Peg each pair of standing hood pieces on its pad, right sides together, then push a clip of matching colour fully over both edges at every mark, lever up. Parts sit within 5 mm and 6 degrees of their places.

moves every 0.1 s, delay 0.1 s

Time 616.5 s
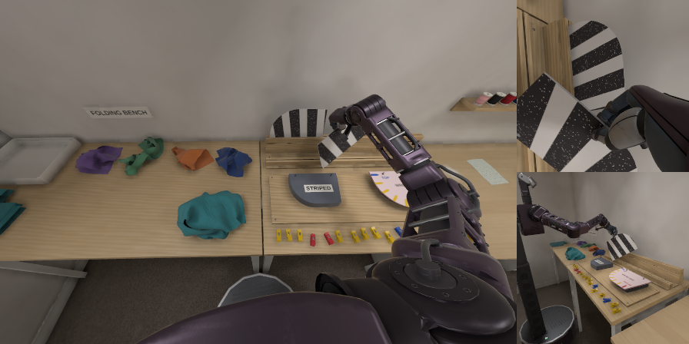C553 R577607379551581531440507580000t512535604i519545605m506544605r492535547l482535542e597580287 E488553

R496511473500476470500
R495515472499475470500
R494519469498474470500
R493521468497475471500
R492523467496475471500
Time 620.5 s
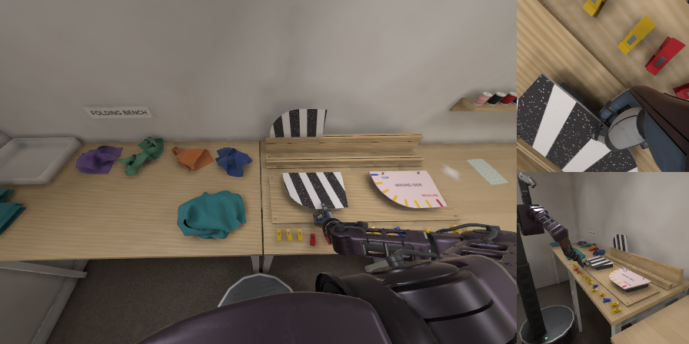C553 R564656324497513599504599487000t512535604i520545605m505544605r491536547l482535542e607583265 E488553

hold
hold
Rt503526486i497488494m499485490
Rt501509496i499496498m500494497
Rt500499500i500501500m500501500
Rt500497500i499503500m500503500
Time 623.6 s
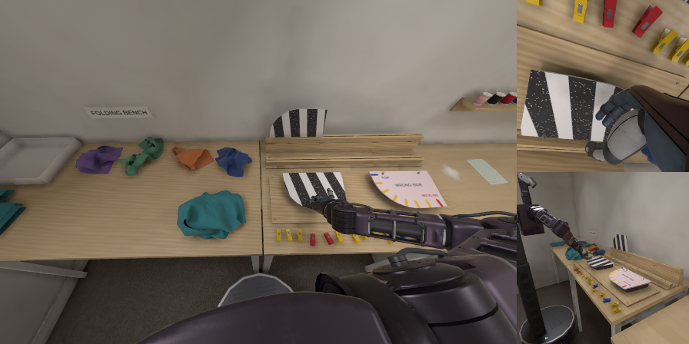C553 R561639332534527590451587492030t513518604i520561605m505561605r491534555l482533550e608577269 E488553

R491483543500529529500
R492481543500529529500
R492480543500528529500
R493479543500528529500
R492478544500528529500e483511521
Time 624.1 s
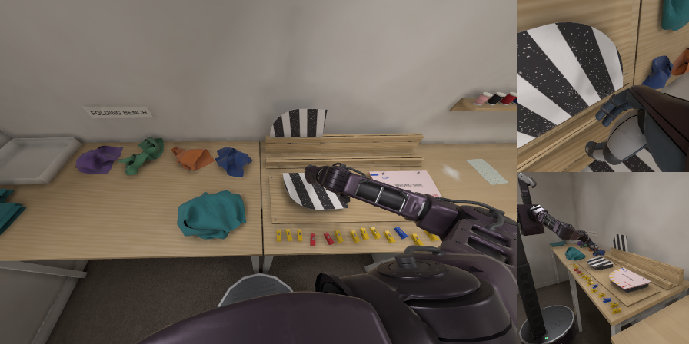C553 R558630352554550568419554524030t513518604i520561605m505561605r491534555l482533550e602583276 E488553

R493477544500529529500
R493475545499529529500
R493475546499529529500
R493474547499528529500
R493474548499529529500
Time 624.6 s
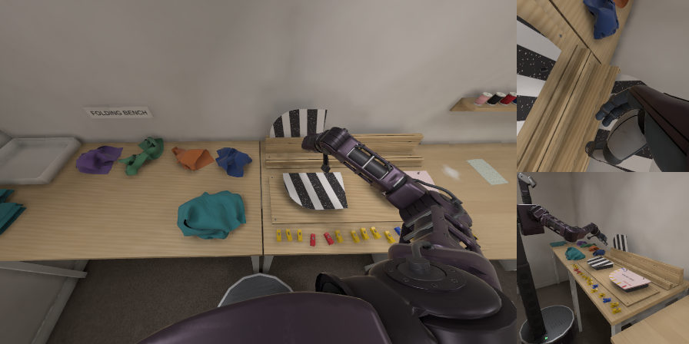C553 R555620373548578540424515563030t513518604i520561605m505561605r491534555l482533550e590588289 E488553

R493473548499529528500
R493472549498529528500
R494471551498529527500
R496471552499530526500
R496472550499530524500
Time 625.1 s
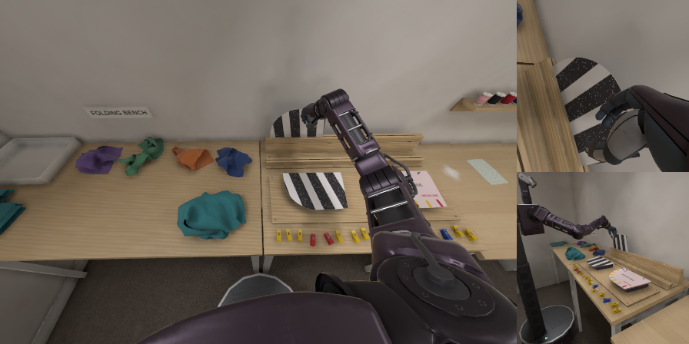C554 R551608397521596518462491592030t513518604i520561605m505561605r491534555l482533550e571584306 E488553

R496473546499528522500
R494479533499522517500
R495485521500516512500
R497492509
R500496503501503501500
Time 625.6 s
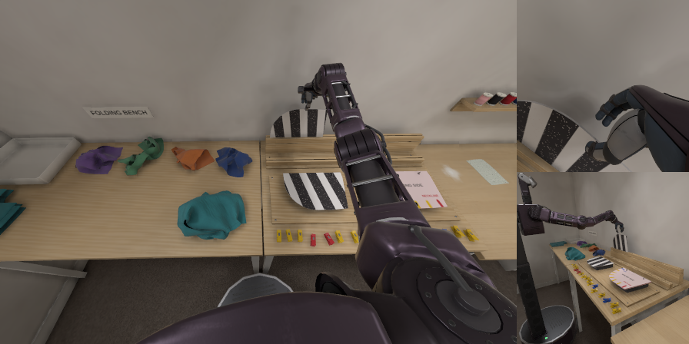C554 R549599412499599512497487599030t513518604i520561605m505561605r491534555l482533550e556570317 E488553

hold
R500499499
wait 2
R499499498
R499499496
hold
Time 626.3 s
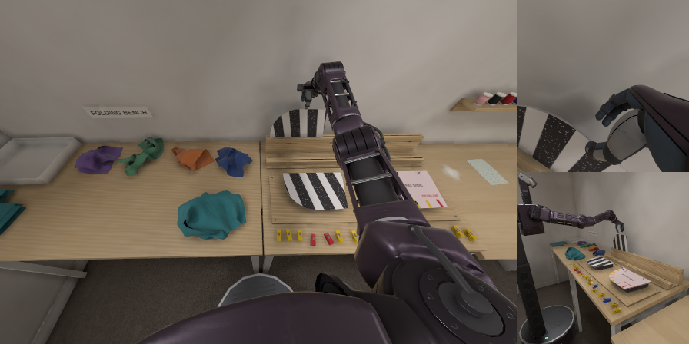C554 R549599412499599513497487599030t513518604i520561605m505561605r491534555l482533550e556570317 E488553

R500499497
hold
hold
hold
R499503499t500504500i500496500m500495500
R499507500
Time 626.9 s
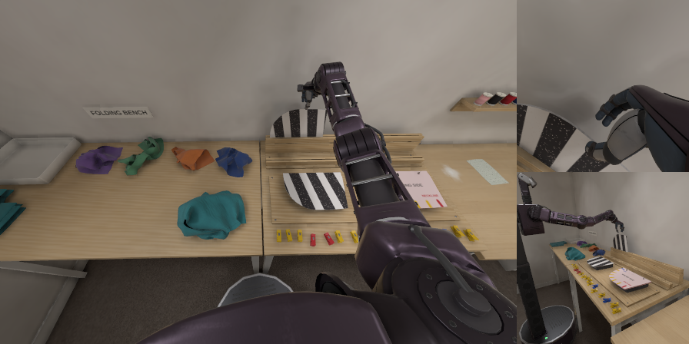C554 R549599411500599513497487599030t513518604i520561605m505560605r491534555l482533550e556571317 E488553

R499512500499501500500i500496500m500495500
R499514500t500503500i500496500m500495500
R499514499i500496500m500495500
R499513499t500503500i500496500m500495500
R499511499t500503500i500496500m500495500
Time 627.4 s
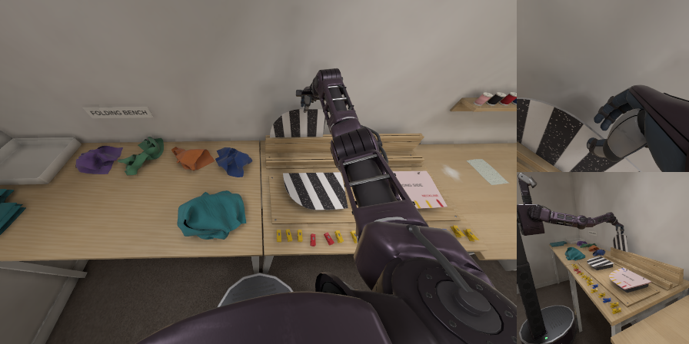C554 R549605412500599512498488599017t513523604i520554605m505552605r491534555l482533550e554572317 E488553

R499509499t500503500i500496500m500495500
R499505498t500503500i500496500m500495500
Rt500503500i500496500m500495500
Rt500504500i500496500m500495500
Ri500495500
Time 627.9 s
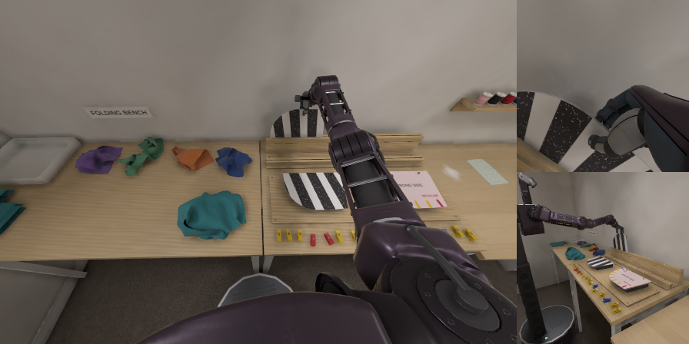C554 R549609412500599512498488599006t513527604i520548605m505544606r491534555l482533550e554573317 E488553

Rt500498500i500495500
Rt499500500
Rt501514495i499495497m499493496r500500499l500500499
R499498499t503529487i497489493m498486491r500500498l501500498
R499493499t505536479i496485491m498481487
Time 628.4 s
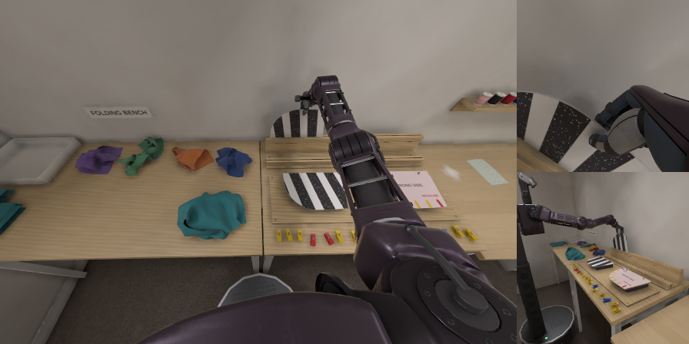C554 R549609412500599512498488599000t513531604i519542604m505542605r491534555l482533549e554573317 E488553

R499486499t505533481r500500498l501501498
R499478498r500500498l501500498
R499473498r500500498l500500498
R499474498m498481486r500500498l500500498
R499479498
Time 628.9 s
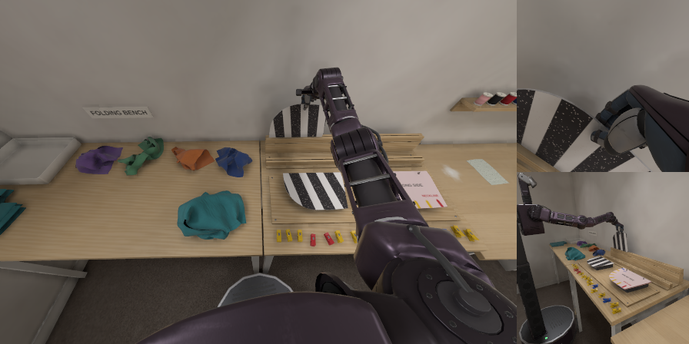C554 R549601412500599512498488599000t513532603i519542604m505541605r491534551l482533546e555569317 E488553

R499488498m498481487r500500498l500501498
hold
Rr500501498
hold
hold
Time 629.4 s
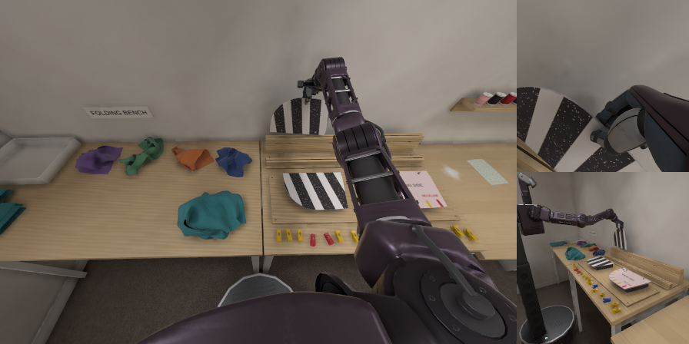C554 R549597412500599512498488599000t513532603i519542604m505541605r492535549l482534544e555568318 E488553

R501503490501498501500t504532481m498482487r500501498l500501499
R504508479501496503500
R508516462503492503500
R511521449506488503500
R512528438515487502500e562558435
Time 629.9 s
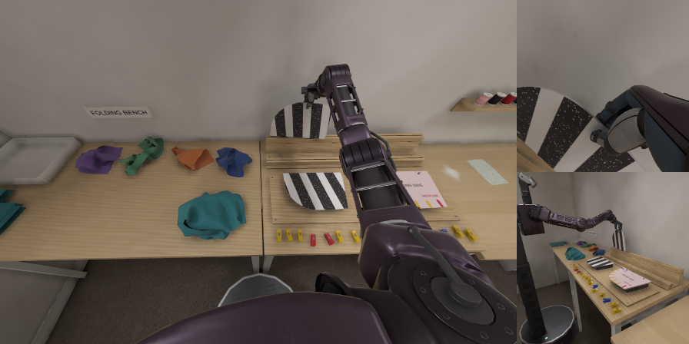C554 R551601403496599515492485598000t513532603i519542604m505541605r492536547l482535543e568584307 E488553

R513528434523488502500
R511528433528490502500
R509526436531491502500
R507528436533494502500
R508530434534497503500
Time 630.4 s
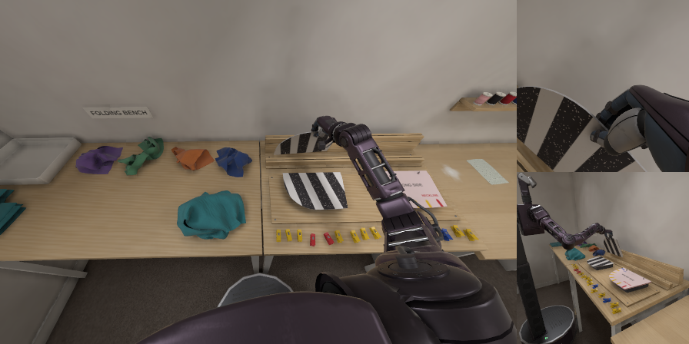C553 R556614375488585552476447581000t513532603i519542604m505541605r492536547l482535543e590605267 E488553

R509531432534502503500
R510531432532505503500
R509530434530507503500
R508528438527508503500
R507524445522509503500
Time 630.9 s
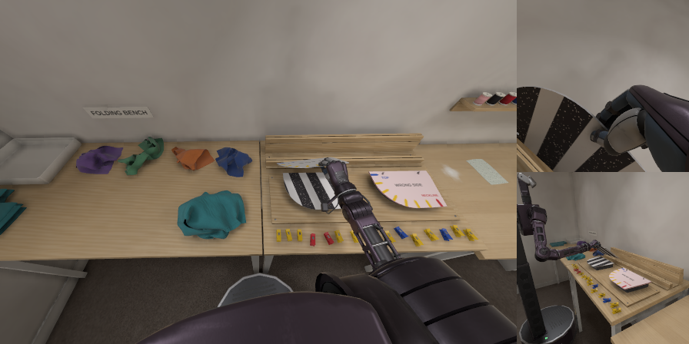C553 R561626345488547588483412545000t513532603i519542604m505541605r492536547l482535543e579616229 E488553

R504520455517508502500
R502514467513506501500t503532481
R501510477509504500500
R500505488505502501500
hold
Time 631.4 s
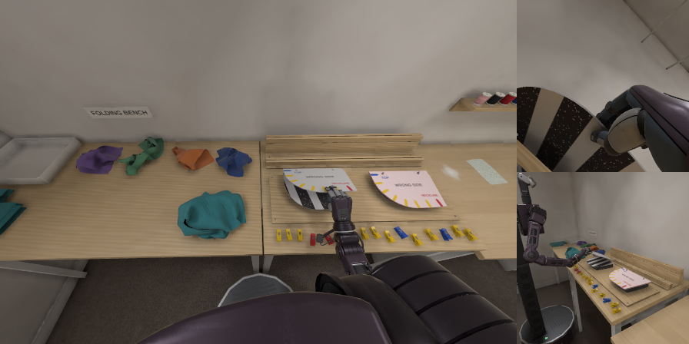C553 R563633327496525597489404524000t513532603i519542604m505541605r492536547l482535543e570617219 E488553

R499501500
hold
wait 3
R499500502
R499501503
hold
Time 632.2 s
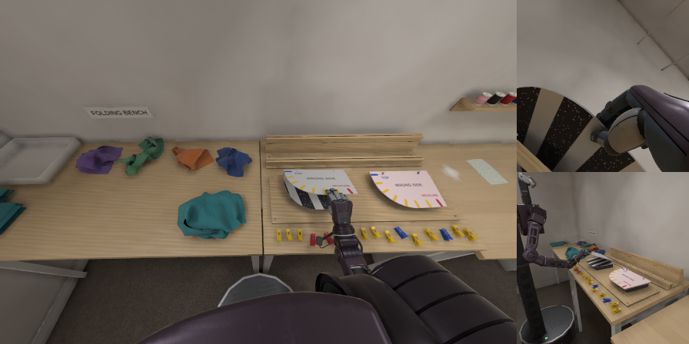C553 R564633327497524597490403523000t513532603i519542604m505541605r492536547l482535543e570618220 E488553

hold
hold
R498504500501500499500t502532482
R498508499501499498500
R498510499
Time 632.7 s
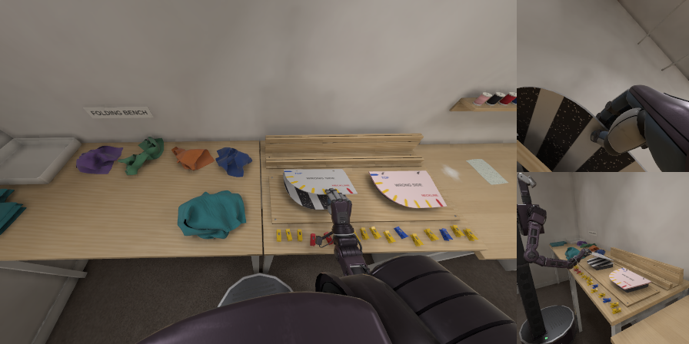C553 R563635327496523597489403523000t513532603i519542604m505541605r492536547l482535543e569618221 E488553

R499510500
R499510500
R499509500
R499506500
hold
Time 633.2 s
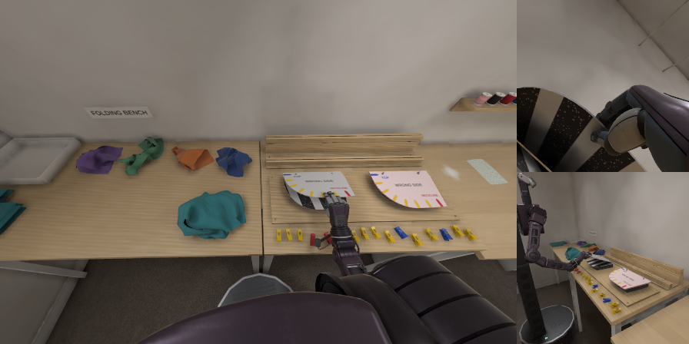C553 R563639327496523597488403522000t513532603i519542604m505541605r492536547l482535543e569619222 E488553

hold
hold
Rt500517493i498492497m499490494
Rt500499500i500499500m500499500
Rt500498500i500502500m500502500
Rt500497500i500504500m500504500
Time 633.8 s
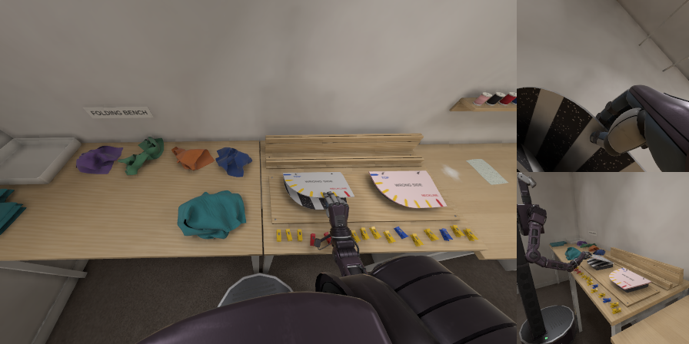C553 R563639327496523597488403523000t513529604i519543605m505542606r492536547l482535543e569619222 E488553

Rt500494500i501509500m500513500r500500501l500500501
Rt500493500i500509500r500497503l501498502
Rt500495501m500508500r500498505l501498504
Ri500503501m500502500r500499503l500499503
R499502500498500499500r500500502l500500502
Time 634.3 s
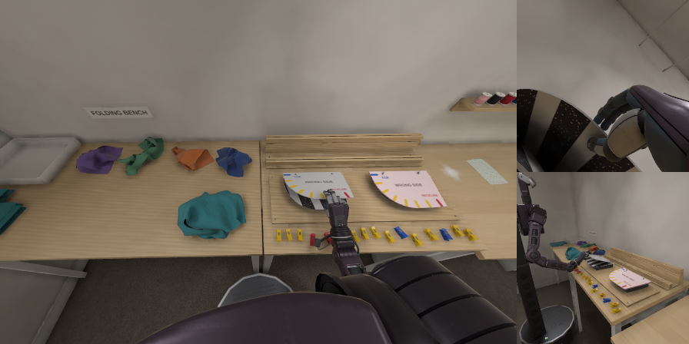C553 R563639327496523597488403523019t513522604i520553605m505554605r492534551l482533546e569619222 E488553

R499507499495500499500r500500502l500501503
R499512498492500500500
R499515498489500500500r500500502l500500501
R499516497488500500500r500500502l500500501
R499517497487500499500
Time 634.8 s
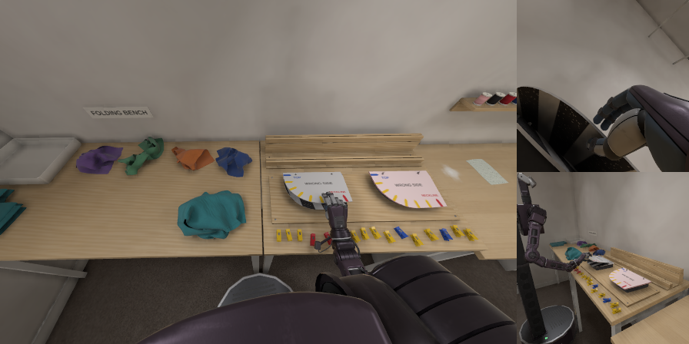C553 R563645326496536593487407535019t513522605i520554606m505554605r492533554l482533549e570618220 E488553

R499515495488501500500
R499511494491500500500r500500501l501499501
R499506492495500500500
R499503491
R499502489
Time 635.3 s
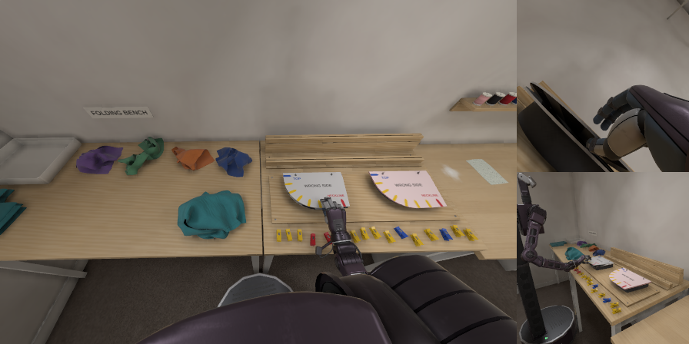C553 R563650323497547588487412547019t513523605i520554606m505554605r492533555l482533550e571616217 E488553

R499501488
R500497486
R500490482
R499485481t500502500
R499484484
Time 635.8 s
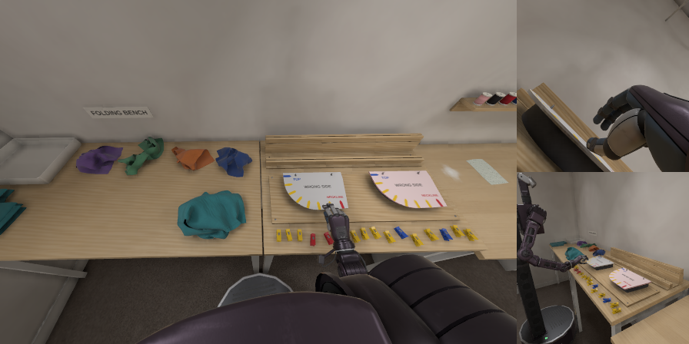C553 R564647315497547588487413547018t513523605i520554606m505554605r492533555l482533550e571612210 E488553

R499488490
R499494496
hold
hold
hold
Rt499497501i500505501m500497498
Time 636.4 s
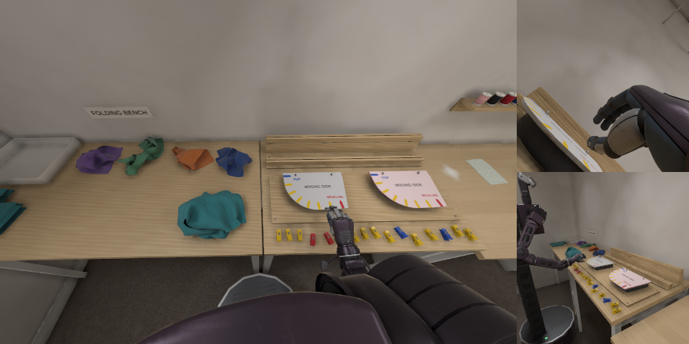C553 R564644312497547588487412547017t513525605i520554606m505554605r492533555l482533550e571610206 E488553

Rt499486502i498517502m499487488
Rt499474500i496527500m499484473
Rt500470498i494528497m500487465
Rt501478497i495519497m501496472
hold
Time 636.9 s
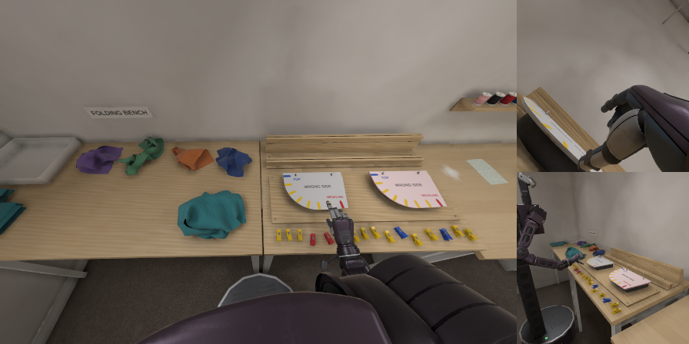C553 R564644312497547588487412547055t513494605i514586605m505536569r492533555l482533550e571610206 E488553

Rm501500494
Ri499501500
R499500500t500504501i499495501m500500499
R496499498498498498500t499511501i499488501
R491499496496495496500t500514501i500486501
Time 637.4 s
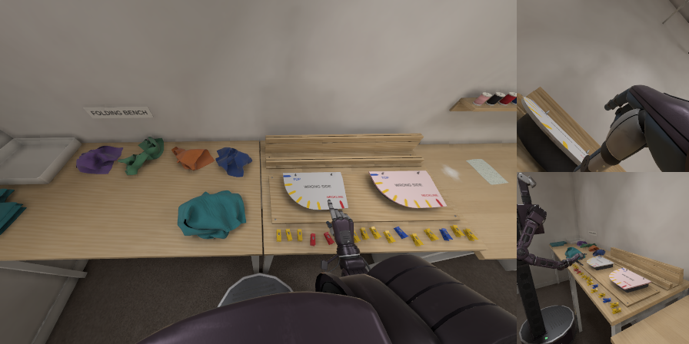C553 R563644312496548588486413547052t513495605i512582605m505536563r492533555l482533550e571610206 E488553

R485499494492489492500t500512500i500489500
R480501491489485490500t500510500i500489500
R477501490486481487500t500511500i500489500
R475502490485479486500t500502500i500499500
R476502491484478485500t500507499i500495499m500500498r500501499l500500499
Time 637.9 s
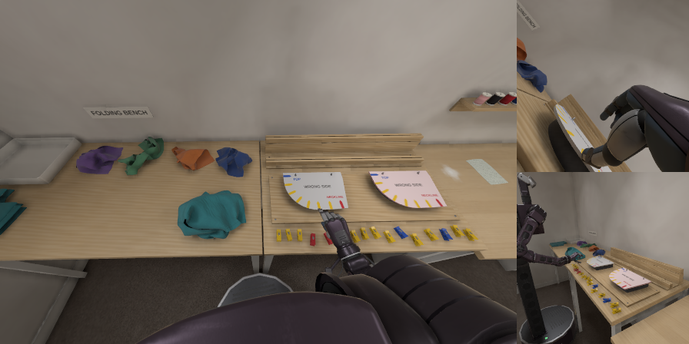C553 R554645307486564575459427555027t513512605i513565606m505537563r492533555l482533550e585601207 E488553

R477504492484478485500t500502500i500497500m500500499r500501500l499500500
R481506493485478484500t500503500l499500500
R484507494485478483500t500501500i500498500m500500501l500500501
R488510494485479482500t500507499i501493499m500500499r500500499l501500499
R492512494486479482500t500502500i500497500m500500501r500499500l501500500
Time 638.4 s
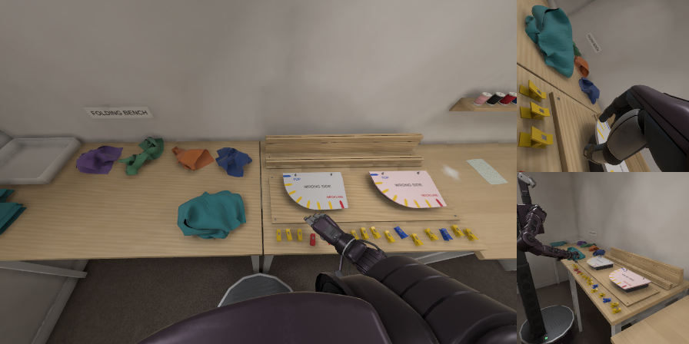C553 R545649302484585550424457549020t513516604i513561605m505536562r492534555l482533550e605587225 E488553

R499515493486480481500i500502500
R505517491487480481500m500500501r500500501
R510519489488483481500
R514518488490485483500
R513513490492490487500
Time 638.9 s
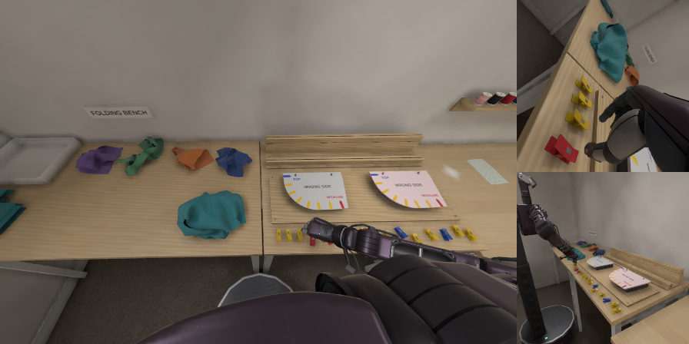C553 R549658297500596529404491528021t513516605i513562605m505536562r492534556l482533550e613573252 E488553

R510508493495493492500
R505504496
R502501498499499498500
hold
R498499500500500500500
